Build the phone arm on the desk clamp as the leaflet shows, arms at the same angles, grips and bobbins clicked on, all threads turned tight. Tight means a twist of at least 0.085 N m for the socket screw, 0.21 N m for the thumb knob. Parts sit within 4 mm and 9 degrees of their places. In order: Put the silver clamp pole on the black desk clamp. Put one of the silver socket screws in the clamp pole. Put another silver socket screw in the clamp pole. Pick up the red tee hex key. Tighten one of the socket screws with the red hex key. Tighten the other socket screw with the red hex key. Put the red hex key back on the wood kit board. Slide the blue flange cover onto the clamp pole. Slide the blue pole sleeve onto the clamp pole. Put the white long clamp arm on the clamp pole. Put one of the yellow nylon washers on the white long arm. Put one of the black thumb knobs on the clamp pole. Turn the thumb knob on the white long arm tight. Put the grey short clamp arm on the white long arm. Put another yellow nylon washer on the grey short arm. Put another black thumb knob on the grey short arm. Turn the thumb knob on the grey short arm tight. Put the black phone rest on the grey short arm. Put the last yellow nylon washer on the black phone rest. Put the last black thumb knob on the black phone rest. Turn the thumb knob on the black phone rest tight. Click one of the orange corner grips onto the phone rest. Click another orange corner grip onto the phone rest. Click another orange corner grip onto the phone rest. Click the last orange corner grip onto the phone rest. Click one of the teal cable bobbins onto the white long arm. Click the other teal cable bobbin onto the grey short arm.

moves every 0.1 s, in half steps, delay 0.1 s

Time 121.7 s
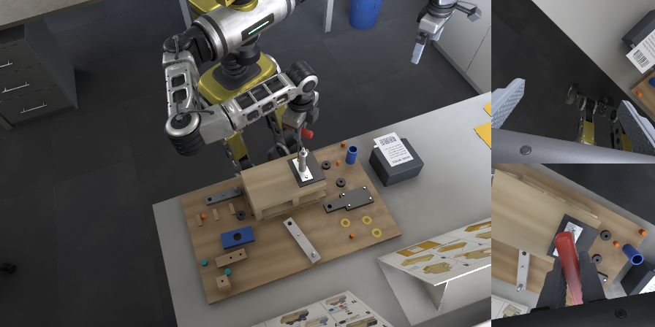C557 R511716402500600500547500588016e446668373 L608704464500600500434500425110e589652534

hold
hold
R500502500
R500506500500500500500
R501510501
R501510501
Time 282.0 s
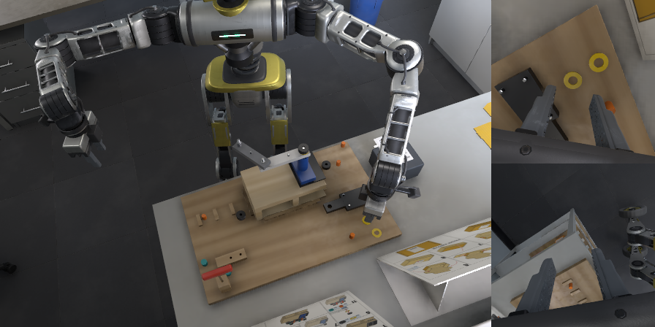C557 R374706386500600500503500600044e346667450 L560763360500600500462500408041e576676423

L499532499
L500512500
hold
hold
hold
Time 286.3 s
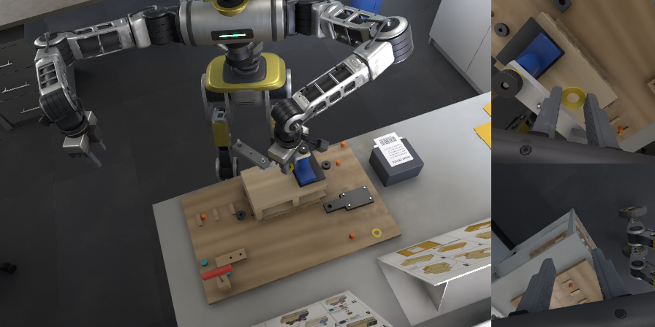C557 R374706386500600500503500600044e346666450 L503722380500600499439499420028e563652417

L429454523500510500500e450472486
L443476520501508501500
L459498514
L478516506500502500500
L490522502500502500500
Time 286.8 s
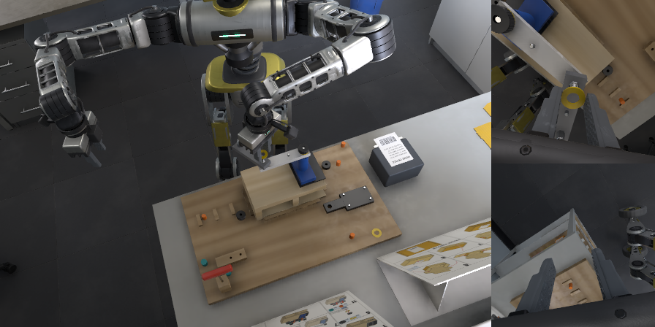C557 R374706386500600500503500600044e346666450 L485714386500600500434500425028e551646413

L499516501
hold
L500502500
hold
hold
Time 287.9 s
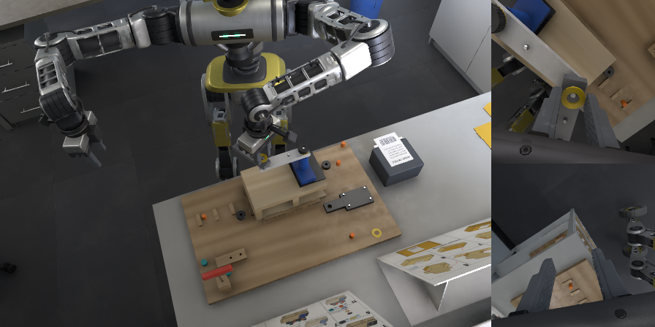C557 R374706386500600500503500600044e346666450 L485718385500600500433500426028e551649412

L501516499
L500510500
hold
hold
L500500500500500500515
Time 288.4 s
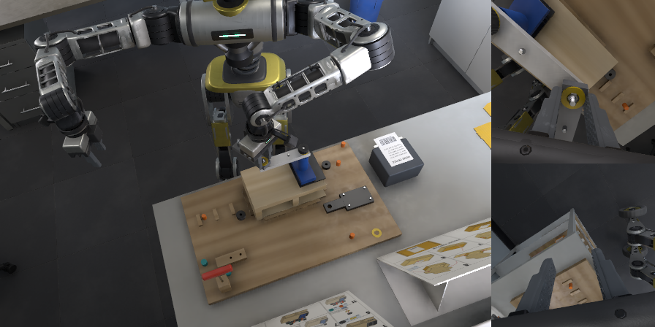C557 R374706386500600500503500600044e346666450 L486721385500600500433500426028e551650412

hold
hold
hold
L500498500
L500484500
L501466501
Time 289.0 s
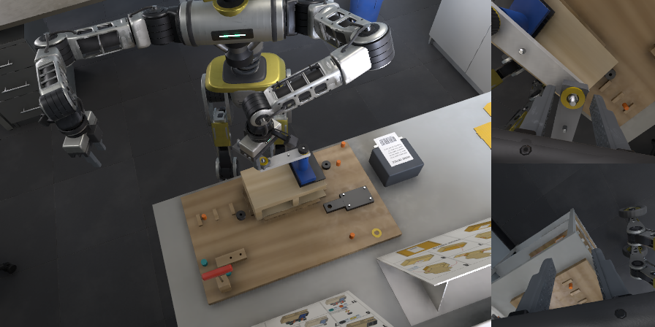C557 R374706386500600500503500600044e346666450 L486721385500600500433500426043e551650412

L511452505501496501500
L526450513501492501500e529474525
L547464526502486504500e552482535
L568484536504480507500e575496546
L585500541506476508500
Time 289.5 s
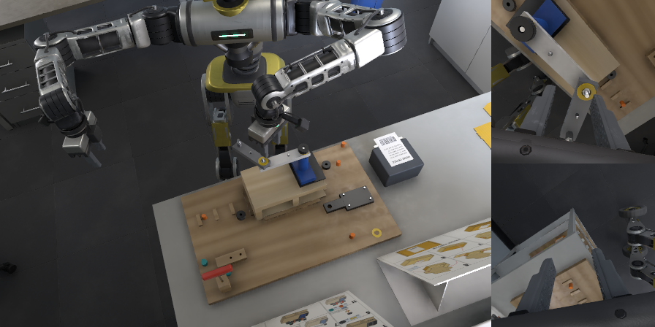C557 R374706386500600500503500600044e346666450 L493710389497600501439499420043e558646417

L592510545506474508500
L595514548505472510500
L595514548506472508500
L593514547506472508500
L592516545506472508500
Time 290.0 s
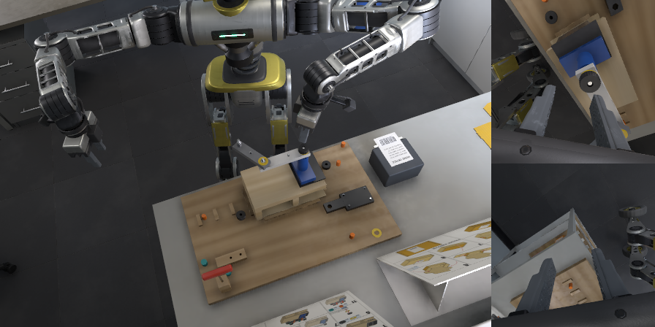C557 R374706386500600500503500600044e346666450 L518713401487599503461498408043e583653436

L580528540504476507500
L565544533504482504500
L542568520503488503500
L521588509501494501500
L509600503
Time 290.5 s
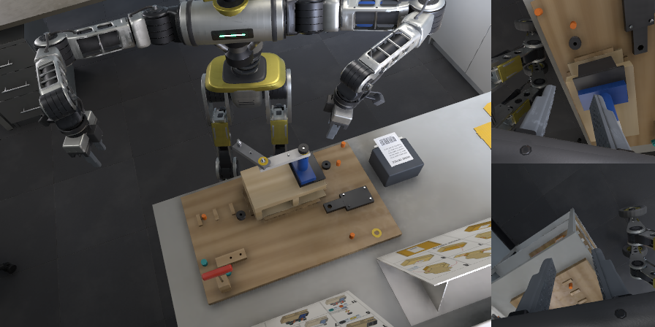C557 R374706386500600500503500600044e346666450 L535725410481598504478499402043e596668458

L504604501
L501608499
L500606500
L500600500
Re500498500 L500588500500498500500e491528472
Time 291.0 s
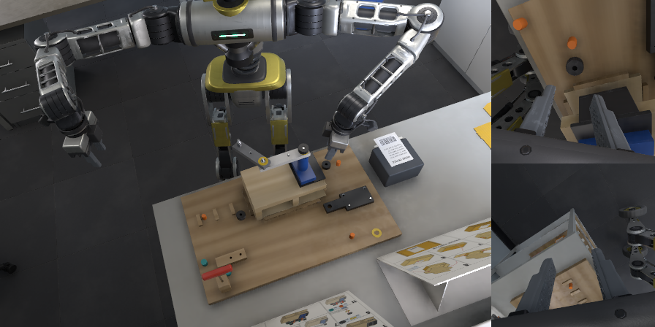C557 R374706386500600500503500600044e346666450 L536754410481598504478500402043e596673454

L499566499
L500544500
L500522500
hold
hold
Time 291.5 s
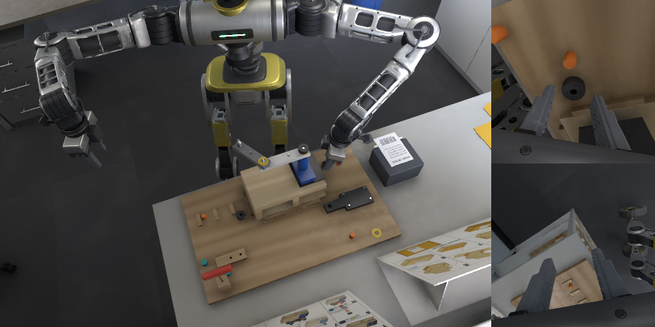C557 R374706386500600500503500600044e346666450 L536767410481598504479500402043e594678449

hold
L500510500
L500520500
L499524499
L500522500
L499514501
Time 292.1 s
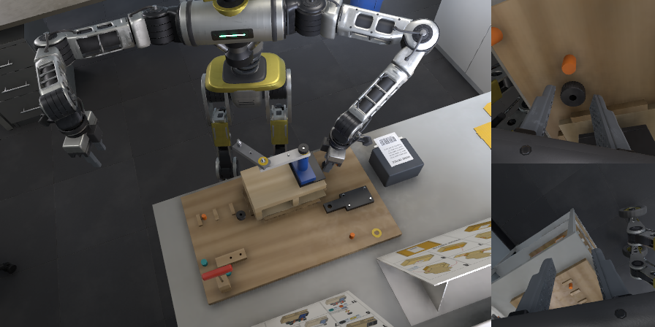C557 R374706386500600500503500600044e346666450 L536770410481598504479500402043e593679447

hold
hold
L501500499500500500496
hold
L500500500500500500496
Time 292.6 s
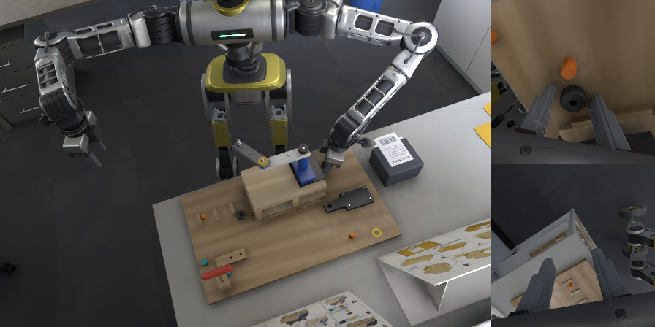C557 R374706386500600500503500600044e346666450 L535773410481598504479500402038e593680447

hold
L500500500500500500496
hold
L500500500500500500496
hold
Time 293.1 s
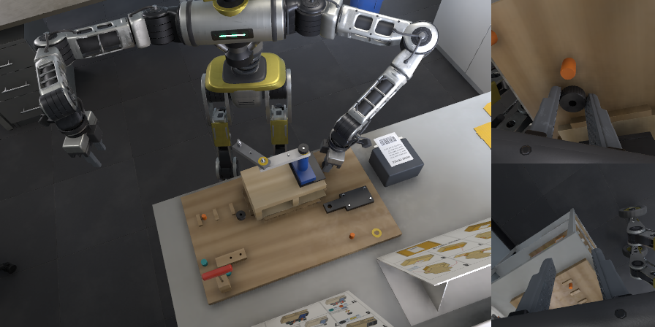C557 R374706386500600500503500600044e346666450 L536773410481598504479500402030e593680447

L500500500500500500496
hold
L500500500500500500496
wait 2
L500486500
L500468500
L500442500
L500422500
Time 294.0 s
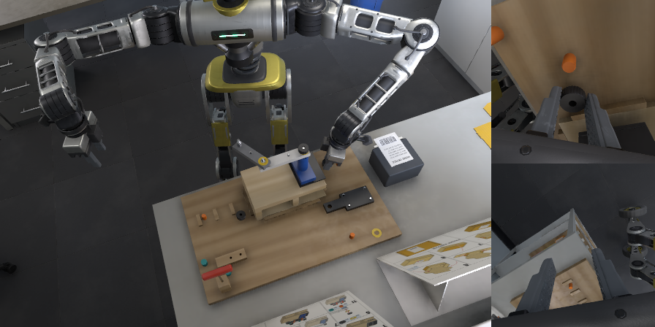C557 R374706386500600500503500600044e346666450 L536768410481598504479500402029e593679448

L500404500
L500394500
L500388500
L497390500
L493394499500502500500
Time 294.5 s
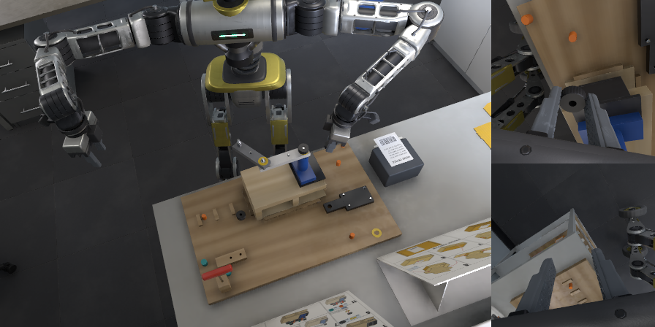C557 R374706386500600500503500600044e346666450 L536740410481598503479499402029e597675457

L486402492500506500500e494474486
L465418481501512499500e486460457
L444434469501518499500e474456429
L424450458500522500500
L412462453501526501500
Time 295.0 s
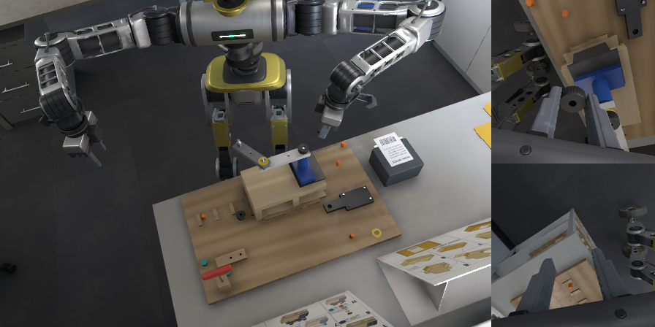C557 R374706386500600500503500600044e346667450 L528719406482598505471499404029e594667450

L408468449500530500500
L407468448499530501500
L405468449499528501500
L409470450499528501500
L419478454499526501500e420480441
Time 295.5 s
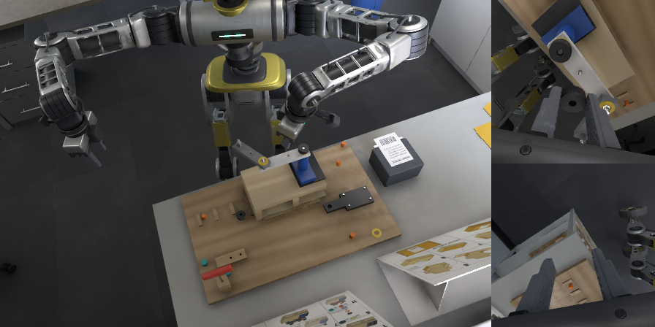C557 R374706386500600500503500600044e346666450 L501709392484598510445500417029e574657424

L431486462500522500500e429484455
L453498474500514500500
L474506484499508501500
hold
L499500499
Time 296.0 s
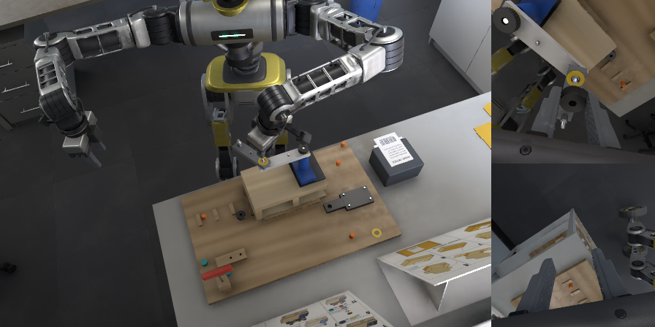C557 R374706386500600500503500600044e346666450 L488707384486598513433500426029e558655413

hold
hold
L496502502
L493506504501500499500
L492516506
L492528503
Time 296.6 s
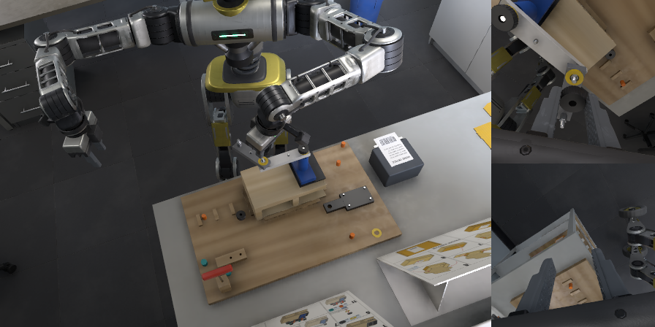C557 R374706386500600500503500600044e346666450 L487707385486598513433500426029e557655413

L494538503
L499540501
L500532500
L500522500
L500514500
